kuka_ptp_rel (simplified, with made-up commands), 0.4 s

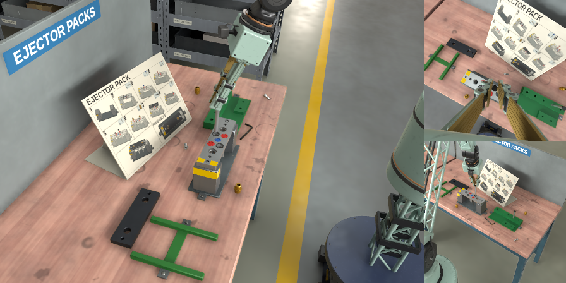R joints 71 33 114 -1 14 1, 287 -755 238, 10 -32 -94, -95 -32 1, 16. Torso joints 234. Camera 1184 -546 821, -76 -18 -63, -28 96 6

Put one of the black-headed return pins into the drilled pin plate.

PTP_REL {A1 -0.09, A2 0.72, A3 0.46, A4 -0.27, A5 -1.19, A6 0.35}
GRIP(0.0)
